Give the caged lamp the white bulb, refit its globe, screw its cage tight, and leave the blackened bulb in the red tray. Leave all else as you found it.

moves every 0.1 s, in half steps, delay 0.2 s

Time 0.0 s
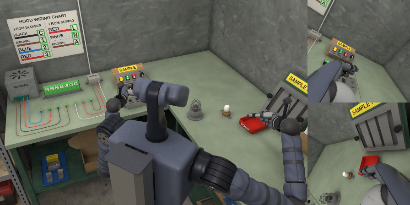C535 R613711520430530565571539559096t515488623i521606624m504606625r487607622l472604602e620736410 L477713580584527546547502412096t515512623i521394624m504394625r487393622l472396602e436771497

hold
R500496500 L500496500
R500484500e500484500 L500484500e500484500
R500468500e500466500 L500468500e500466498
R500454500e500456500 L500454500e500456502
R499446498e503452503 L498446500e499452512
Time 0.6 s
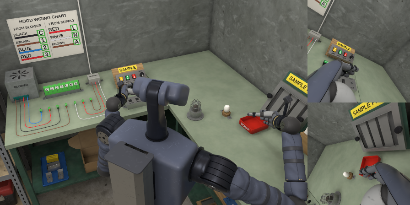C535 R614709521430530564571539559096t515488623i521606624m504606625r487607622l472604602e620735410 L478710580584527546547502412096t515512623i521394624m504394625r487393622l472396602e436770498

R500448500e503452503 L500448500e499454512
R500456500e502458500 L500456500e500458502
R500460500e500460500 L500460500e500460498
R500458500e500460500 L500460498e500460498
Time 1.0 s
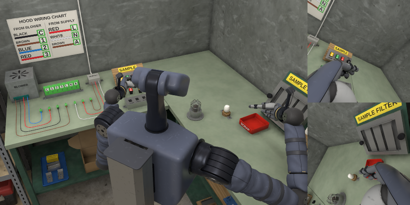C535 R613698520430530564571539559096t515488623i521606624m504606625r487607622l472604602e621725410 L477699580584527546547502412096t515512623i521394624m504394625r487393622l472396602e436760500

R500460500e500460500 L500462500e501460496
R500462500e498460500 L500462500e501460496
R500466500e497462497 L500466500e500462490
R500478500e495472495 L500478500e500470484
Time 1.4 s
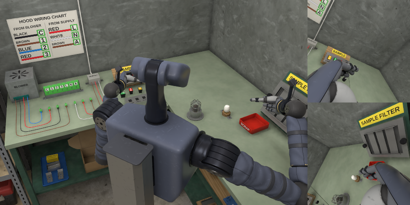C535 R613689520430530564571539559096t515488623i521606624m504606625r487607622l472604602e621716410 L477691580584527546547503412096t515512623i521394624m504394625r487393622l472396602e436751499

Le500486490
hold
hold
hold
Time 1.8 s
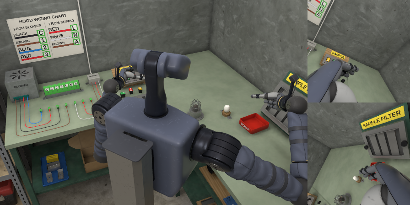C535 R613686520430530565571539559096t515488623i521606624m504606625r487607622l472604602e620710410 L477687580584527546547502412096t515512623i521394624m504394625r487393622l472396602e436745497

hold
B500500502
B500500509
B500500519
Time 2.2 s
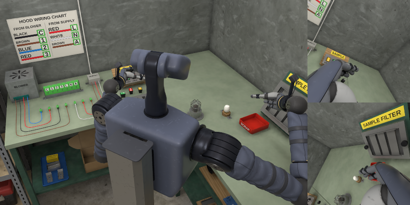C535 R613686520430530564571539559096t515488623i521606624m504606625r487607622l472604602e620710410 L477687580584527546547502412096t515512623i521394624m504394625r487393622l472396602e436745497

R498500501 L498500500 B500500530
L496500501 B500500540
B500500550
R498498501 L496500499 B500500558
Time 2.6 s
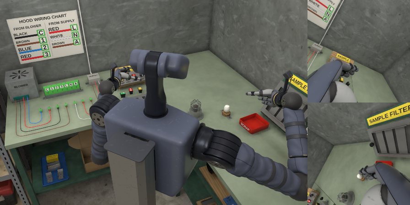C535 R609686526427530561568539563096t515488623i521606624m504606625r487607622l472604602e621710416 L470687579582527550552503414096t515512623i521394624m504394625r487393622l472396602e433745494

B500500565
R498500501 B500500571
B500500575
L498500500 B500500578
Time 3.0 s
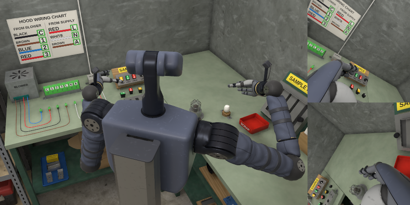C535 R588686547416530546554539575096t515488623i521606624m504606625r487607622l472604602e622710438 L442687572571527565567503426096t515512623i521394624m504394625r487393622l472396602e423745483

B500500580
B500500581
B500500580
B500500577
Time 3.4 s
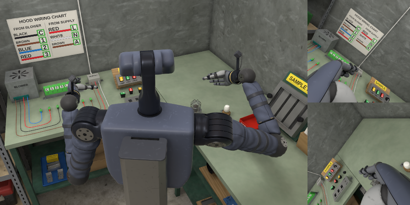C535 R558686566408530525535539585096t515488623i521606624m504606625r487607622l472604602e617710468 L410687556554527580583502444096t515512623i521394624m504394625r487393622l472396602e413745466

B500500573
B500500568
B500500562
B500500554
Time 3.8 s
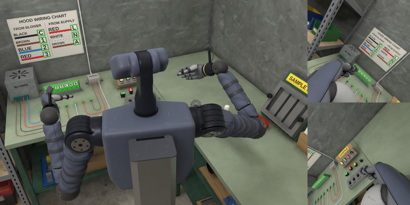C535 R526686578405530503515539591096t515488623i521606624m504606625r487607622l472604602e605710495 L384687534534527590593502464096t515512623i521394624m504394625r487393622l472396602e407745446

B500500544
L502498500 B500500535
L503498503 B500500525
R504500501 B500500514
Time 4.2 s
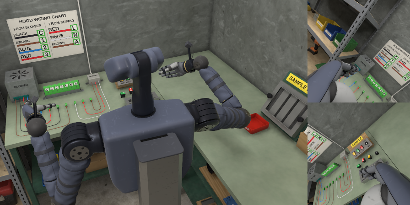C535 R503686581405530489501539592096t515488623i521606624m504606625r487607622l472604602e593710513 L370687516520527594598502478096t515512623i521394624m504394625r487393622l472396602e406745432

R506500499 L501500502 B502500504
R504500499 B510500500
B522500499
B535500500
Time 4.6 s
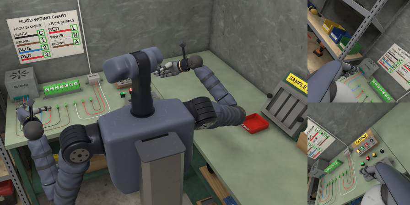C535 R498686582406530485498538592096t515488623i521606624m504606625r487607622l472604602e589710518 L367687512517527595598502482096t515512623i521394624m504394625r487393622l472396602e406745428

B546500500
R496504509 B555500500
B560500500
B563500500
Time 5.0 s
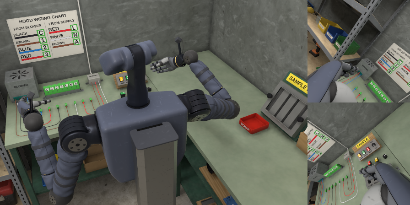C535 R493686597406530486498538592096t515488623i521606624m504606625r487607622l472604602e584710530 L361687528517527595598503482096t515512623i521394624m504394625r487393622l472396602e401745441

B563500500
L500500500 B561500499
B555500500
B546500500
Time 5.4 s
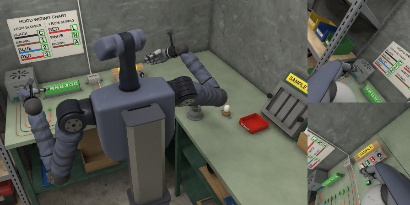C535 R484686623406530485498539592096t515488623i521606624m504606625r487607622l472604602e576710555 L352687554517527595598502482096t515512623i521394624m504394625r487393622l472396602e392745466

B535500500
B523500500
B510500500
B502500497
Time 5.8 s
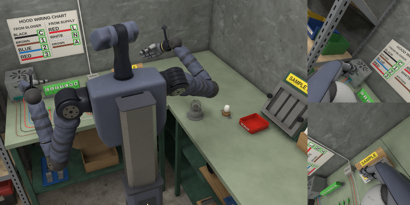C535 R478686641406530485498539592096t515488623i521606624m504606625r487607622l472604602e569710575 L346687572517528595598502482096t515512623i521394624m504394625r487393622l472396602e385745485

B499500490
B500500482
B500500474
R501502504 L501502506 B500500467
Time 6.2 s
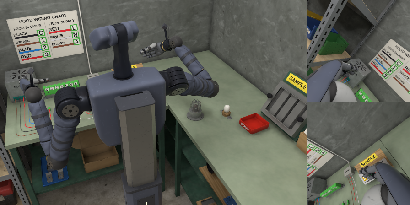C535 R480685640405530487500538592096t515488623i521606624m504606625r487607622l472604602e569710576 L347687574519527594598502480096t515512623i521394624m504394625r487393622l472396602e384745489

R502500500 L501500502 B500500459
L502498499 B500500453
R503500497 L502498499 B500500447
R502500500 B500500441
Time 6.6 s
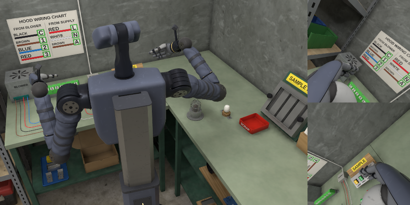C535 R493686640405530495508539592096t515488623i521606624m504606625r487607622l472604602e576710566 L355687585527528592596502472096t515512623i521394624m504394625r487393622l472396602e385745497

R502500500 B500500436
B500500431
B500500427
B500500423
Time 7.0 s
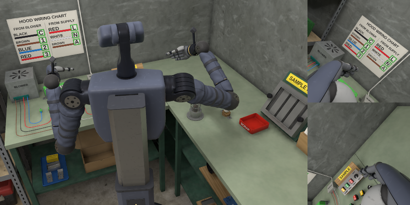C535 R522686632406530514526539589096t515488623i521606624m504606625r487607622l472604602e588710547 L376687606544527585588502453096t515512623i521394624m504394625r487393622l472396602e387745512

L502500500 B500500420
B500500418
B500500417
B500500416
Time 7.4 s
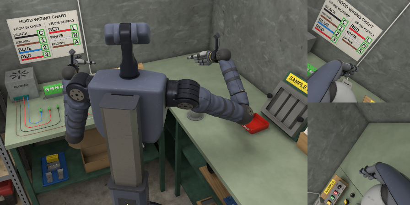C535 R550686619410530533543539582096t515488623i521606624m504606625r487607622l472604602e598710519 L401687623561527575577502436096t515512623i521394624m504394625r487393622l472396602e394745531

R500500498 B500500415
B500500415
B500500417
R500498500 B500500419
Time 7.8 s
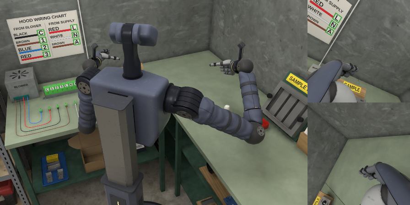C535 R583686592423530557564539566096t515488623i521606624m504606625r487607622l472604602e601710487 L441687638579527555556502417096t515512623i521394624m504394625r487393622l472396602e406745549

B500500422
B500500425
B500500429
B500500433
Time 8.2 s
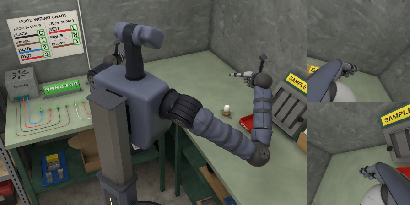C535 R603686563439530573578539549096t515488623i521606624m504606625r487607622l472604602e596710456 L477687640590527534535502406096t515512623i521394624m504394625r487393622l472396602e422745563

L498500500 B500500439
R498500501 B500500445
B500500451
L498500501 B500500457
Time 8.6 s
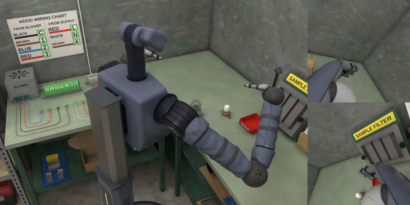C535 R615686536454530584586539533096t515488623i521606624m504606625r487607622l472604602e586710431 L506687636595527516516503401096t515512623i521394624m504394625r487393622l472396602e438745571

R500500502 B500500464
B500500472
L498500501 B500500479
B500500487
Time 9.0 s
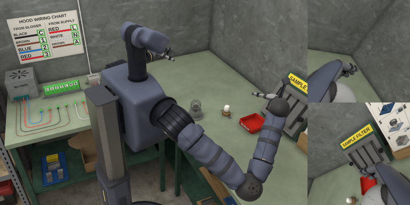C535 R619686518465530589590539522096t515488623i521606624m504606625r487607622l472604602e577710417 L523687631596527505504502400096t515512623i521394624m504394625r487393622l472396602e448745575

R499498504 L498500501
hold
R500500502
hold
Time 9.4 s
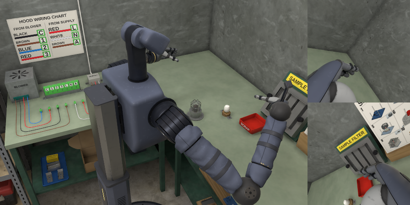C535 R620686513468530590590538519096t515488623i521606624m504606625r487607622l472604602e574710412 L527687630596527501501503400096t515512623i521394624m504394625r487393622l472396602e452745576

hold
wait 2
L502502499501502502500
L510504494505508505500
L517506488510514511500e497496512
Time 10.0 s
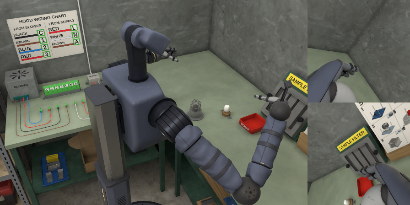C535 R620686514468530590590539520096t515488623i521606624m504606625r487607622l472604602e574710413 L527687630596527502501502400096t515512623i521394624m504394625r487393622l472396602e452745576

L525508481515520514500e498494516
L530512476519528517500e495492521
L534516471522534520500e490488526
L534520467527538523500e489484530
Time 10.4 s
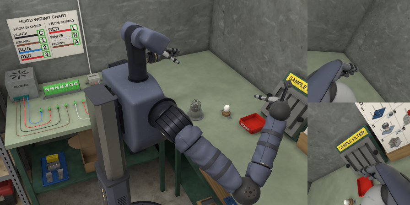C535 R620686514468530590590539520096t515488623i521606624m504606625r487607622l472604602e574710413 L530688627594534495491509401096t515512623i521394624m504394625r487393622l472396602e451744578

L536522461531542524500e486482534
L532526458535548525500e485480536
L529530455538552523500e485476540
L525534455540556522500e484474541
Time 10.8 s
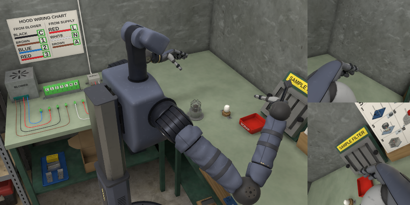C535 R620686514468530590590539520096t515488623i521606624m504606625r487607622l472604602e574710413 L538693619583552478462524411096t515512623i521394624m504394625r487393622l472396602e448741584

L519536455541558520500e484470543
L512536458541560518500e482468543
L503538460540562514500e480464542
L498536465539564509500e480462542
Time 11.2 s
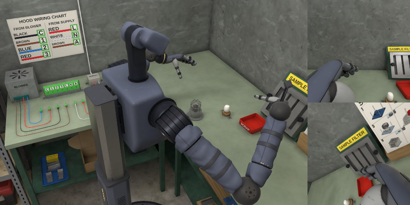C535 R620686514468530590590539519096t515488623i521606624m504606625r487607622l472604602e574710413 L542701609560573467426536443096t515512623i521394624m504394625r487393622l472396602e445736593

L493534470538564505500e480460542
L489532477535562500500e481460539
L486530482530558495500e479458536
L484524488525554491500e480458534
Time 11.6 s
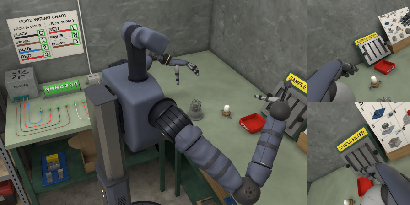C535 R620686514468530590590539519096t515488623i521606624m504606625r487607622l472604602e574710413 L542710601538586468408539495096t515512623i521394624m504394625r487393622l472396602e441727603

L483520494523550489500e482456533
L482516498520546486500e485456529
L483514502516542485500e483456527
L484510507512538484500e484458525
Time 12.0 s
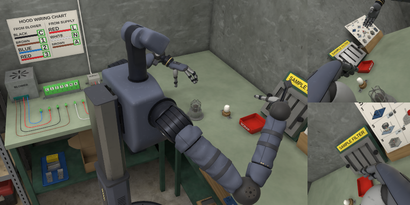C535 R620686514468530590590539520096t515488623i521606624m504606625r487607622l472604602e574710413 L538715599530591472417540539096t515512623i521394624m504394625r487393622l472396602e437718610

L485506511510532482500e487460522
L489504512508526481500e488464518
L491502512508520483500e489468514
L491500512506516485500e491472512
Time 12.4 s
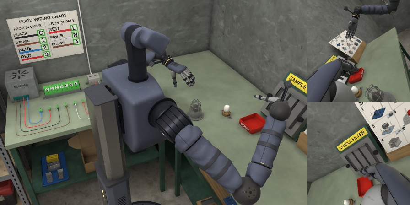C535 R620686514468530590590539520096t515488623i521606624m504606625r487607622l472604602e574710413 L535718599532590472435543562096t515512623i521394624m504394625r487393622l472396602e433709615

L493498513505514487500e491474510
L495498511505512489500e494480509
L496500507504508493500e494482507
L497500503501504494500e495490503
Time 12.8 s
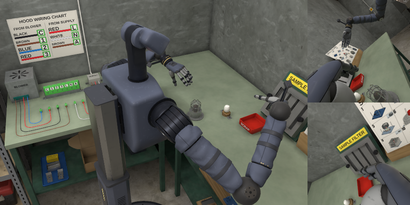C535 R620686514468530590590539520096t515488623i521606624m504606625r487607622l472604602e574710413 L533718602540587471451547574096t515512623i521394624m504394625r487393622l472396602e431703618

L498498501
hold
hold
hold
